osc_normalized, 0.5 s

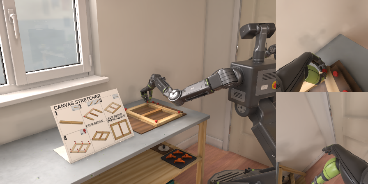R 419 -354 288, 35 71 -61, 80 -57 -21, 96, tips 15 -12 123, 21 106 124, 4 106 125, -13 107 122, -28 104 102. L 651 403 47, 0 0 -100, -96 -28 0, 7, tips 15 -34 124, 25 -56 126, 7 -54 125, -10 -43 56, -22 -42 51. Base. Camera -1043 1278 712, 86 -41 -30, -43 -90 -2

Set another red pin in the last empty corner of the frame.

[0.000, 0.000, 0.000, 0.000, 0.000, 0.000, -1.00, 0.000, 0.000, 0.000, 0.000, 0.000, 0.000, 0.000, 0.000, 0.000, 0.000, 0.000, 0.000, 0.000, 0.000, 0.000, 0.001, -0.005, 0.002, 0.000, -0.001, 0.013, 0.63, -0.019, 0.142, 0.031, 0.019, -0.116, 0.027, 0.003, -0.090, 0.013, 0.000, 0.004, 0.006, 0.000, 0.000, 0.000, 0.000, 0.000, 0.000]
